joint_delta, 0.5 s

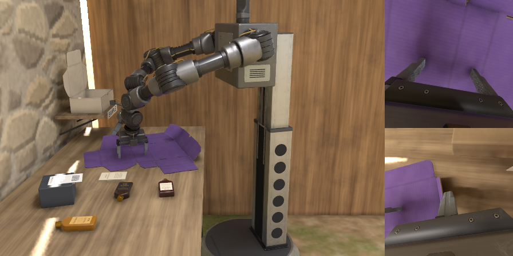R joints 75 24 -105 82 -43 -37 -46, 657 -167 69, 56 4 -83, 8 -100 0, 0. L joints 75 4 -112 59 -45 8 -117, 582 10 17, 3 -34 -94, -100 -9 0, 110. Torso joints 819. Base. Camera 654 1681 617, -20 -94 -28, -98 22 -2

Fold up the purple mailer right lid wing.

R481431511454485487520501 L492493496484506505493501 T499 B500500501
